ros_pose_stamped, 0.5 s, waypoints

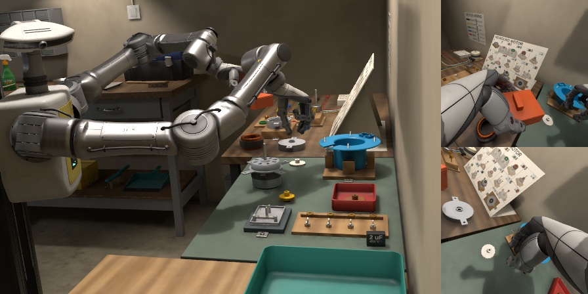R 771 -60 123, 0 0 -100, 98 18 -1, 20, tips 16 33 134, 25 69 135, 7 68 136, -11 43 71. L 689 148 194, 30 -60 -74, -89 -45 0, 67, tips 12 -9 134, 25 -92 135, 7 -93 136, -11 -93 131. Camera 399 -1540 496, 10 96 -26, 99 -12 -8
right_pose: {position: {x: 0.7708, y: -0.0604, z: 0.1230}, orientation: {x: -0.641, y: -0.767, z: 0.003, w: 0.001}}
right_gripper: {position: 0.0196}
right_thumb: {thumb_x: 0.0156, thumb_y: 0.0326, thumb_z: 0.1343}
right_index: {index_x: 0.0253, index_y: 0.0685, index_z: 0.1354}
right_middle: {middle_x: 0.0070, middle_y: 0.0683, middle_z: 0.1357}
right_ring: {ring_x: -0.0107, ring_y: 0.0432, ring_z: 0.0712}
left_pose: {position: {x: 0.6892, y: 0.1482, z: 0.1937}, orientation: {x: 0.796, y: -0.488, z: 0.306, w: 0.188}}
left_gripper: {position: 0.0673}
left_thumb: {thumb_x: 0.0118, thumb_y: -0.0091, thumb_z: 0.1340}
left_index: {index_x: 0.0246, index_y: -0.0923, index_z: 0.1353}
left_middle: {middle_x: 0.0067, middle_y: -0.0929, middle_z: 0.1355}
left_ring: {ring_x: -0.0109, ring_y: -0.0931, ring_z: 0.1314}

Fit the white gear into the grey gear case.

right_pose: {position: {x: 0.7835, y: -0.0178, z: 0.0541}, orientation: {x: -0.609, y: -0.793, z: -0.002, w: 0.000}}
right_gripper: {position: 0.0195}
right_thumb: {thumb_x: 0.0153, thumb_y: 0.0323, thumb_z: 0.1344}
right_index: {index_x: 0.0258, index_y: 0.0685, index_z: 0.1354}
right_middle: {middle_x: 0.0070, middle_y: 0.0690, middle_z: 0.1356}
right_ring: {ring_x: -0.0107, ring_y: 0.0435, ring_z: 0.0707}
left_pose: {position: {x: 0.6896, y: 0.1483, z: 0.1935}, orientation: {x: 0.796, y: -0.488, z: 0.306, w: 0.187}}
left_gripper: {position: 0.0528}
left_thumb: {thumb_x: 0.0148, thumb_y: -0.0611, thumb_z: 0.1191}
left_index: {index_x: 0.0232, index_y: -0.0612, index_z: 0.1294}
left_middle: {middle_x: 0.0065, middle_y: -0.0775, middle_z: 0.1329}
left_ring: {ring_x: -0.0102, ring_y: -0.0861, ring_z: 0.1305}
